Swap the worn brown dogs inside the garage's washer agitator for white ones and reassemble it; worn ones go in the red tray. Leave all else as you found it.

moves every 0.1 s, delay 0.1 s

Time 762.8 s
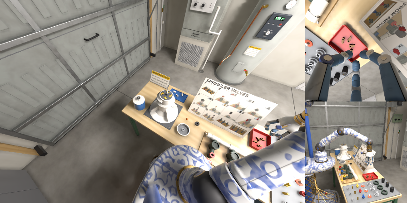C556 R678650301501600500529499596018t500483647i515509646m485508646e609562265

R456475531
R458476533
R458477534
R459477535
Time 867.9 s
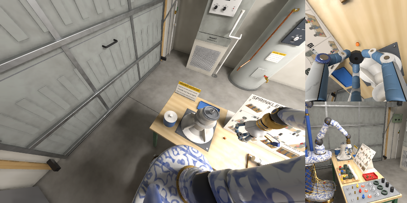C556 R631651296501600500400501496028t500478646i519511646m481511646e585539248

R471452514500483501500
R472453514500483501500
R472453514499483501500
R471452515499483501500
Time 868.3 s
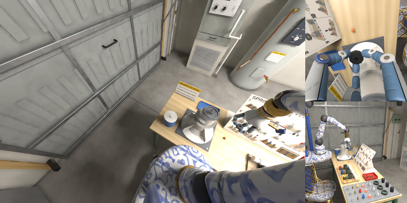C556 R620632302501600500404501472028t500478646i519511646m481511646e571533245

R469454515500483501500
R467455516500483501500
R465459517500483501500
R462464520500483501500
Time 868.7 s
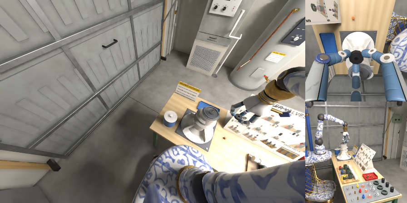C556 R608615307501600500412500452028t500478646i519511646m481511646e562531244

R458476521500484501500
R456488521500485501500
R465504517500487501500
R476514512500489501500
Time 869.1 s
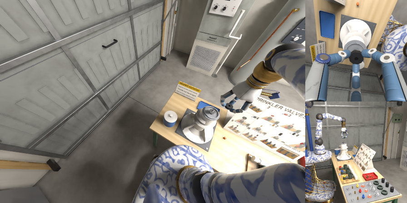C556 R589605316500600500427500431028t500478646i519511646m481511646e555530244

R488512506
R495505502
R499500500501500500500
hold
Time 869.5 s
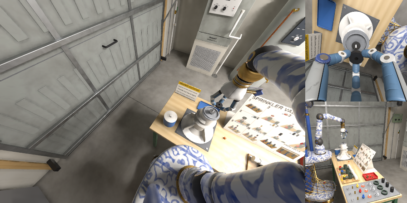C556 R585609318500600500432500426028t500478646i519511646m481511646e556530244

hold
R501506500
R501512500
R501516500
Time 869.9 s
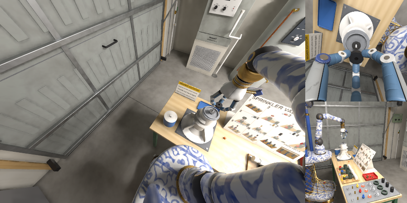C556 R585610318500600500433500426028t500478646i519511646m481511646e556530245

R500515501
R500513500
R500510500
hold
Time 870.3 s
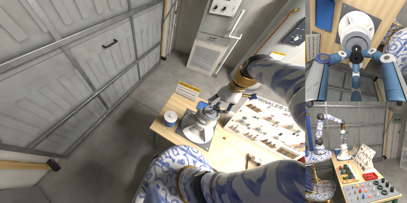C556 R585616318500600500432500426028t500478646i519511646m481511646e558531245

hold
R500500500m505499499
hold
hold
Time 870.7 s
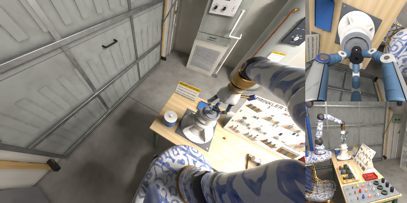C556 R585617318500600500433500426028t500478646i519511646m481511646e558531246

hold
R500501500
R500503500t500503499i495497498m504498498
R500504500t500502499i497498499m503499499
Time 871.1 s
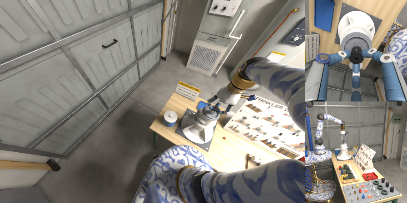C556 R585618318500600500433500426028t500478646i519511646m481511646e558531246

R500504500
R500504500
R500505500i496498498
R500505500
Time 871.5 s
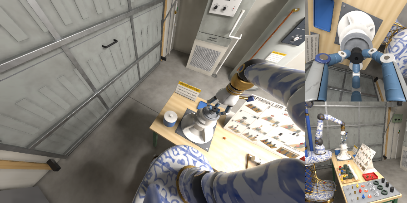C556 R585620318500600500433500426029t500478646i520511646m481511646e559531246

R500505500
R500504500
R500504500
R500504500
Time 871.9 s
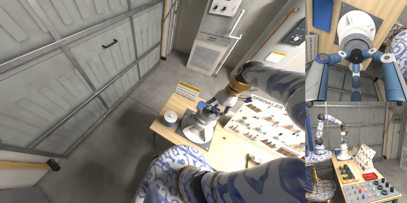C556 R585621318500600500432500426029t500478646i520511646m481511646e560531246

R500503500
hold
Rt500503499m504498498
Ri495497498
R500501499500501500500t500505498i492496497m507496497
R500501499500508500500t500510497i487493495m512493495
R500501500500517500500t500512495i485492493m514492493
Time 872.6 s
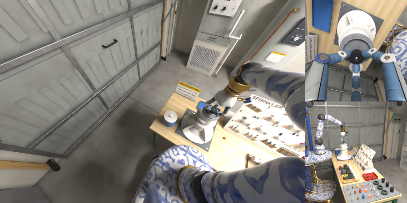C556 R585622318500600500432500427028t500478646i520511645m481511646e560531247

R500501500500532500500
R500501500500546500500i485492493
R500501499500554501500
R500501499500555501500
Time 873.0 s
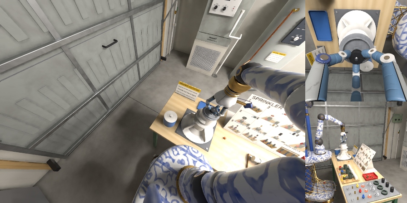C556 R585622318500600500405501470026t500479645i519511645m482510645e559531247

R500501500499556500500
R500501500499556500500
R500501500500555500500
R499501500500555500500
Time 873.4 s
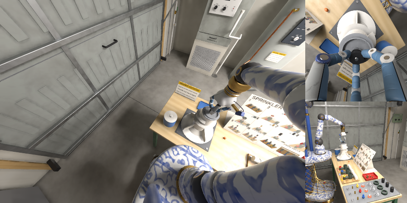C556 R585622318500600500411500546026t500479645i519511645m482511645e559531247

R499501500500555501500
R500502500500556501500
R500501500500556500500
R499501500500556500500
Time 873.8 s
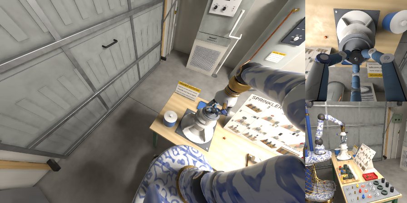C556 R585623318500600500469500595026t500479645i519511645m482510645e559531248

R500502500500555500500
R500502501500555500500
R500501501500556500500
R500501501500556500500
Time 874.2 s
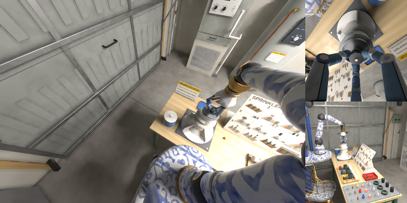C556 R585623318500600500536500593026t500479645i519510645m482510645e559531248

R500502501500556500500
R500502501500556500500
R500501501500555500500
R500502501500555500500
